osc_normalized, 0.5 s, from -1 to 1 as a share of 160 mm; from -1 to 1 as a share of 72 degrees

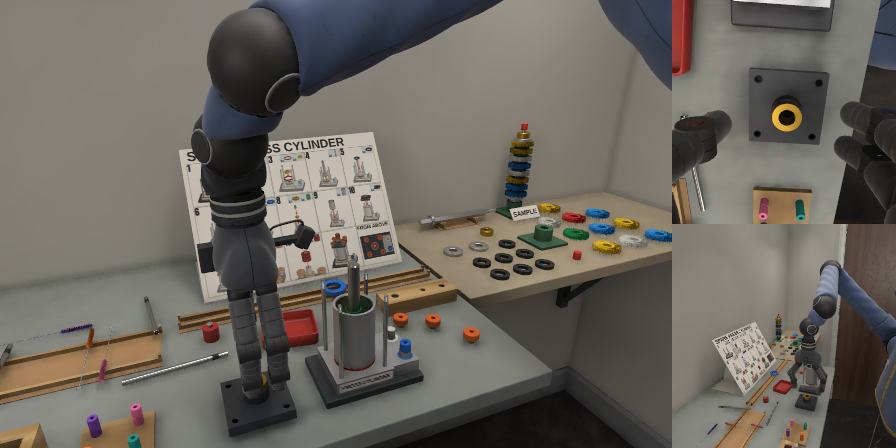R 518 232 888, 0 -1 -100, -100 4 0, 85, tips 0 -54 177, 15 54 178, -15 54 178. Base. Camera 56 308 1234, 86 -36 -36, -39 -92 -2

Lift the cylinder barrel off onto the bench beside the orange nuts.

[0.014, -0.545, 0.547, 0.000, 0.000, 0.000, -0.26, 0.000, 0.000, 0.000, 0.000, 0.000, 0.000, 0.000, 0.000, 0.000, 0.000, 0.000, 0.000]
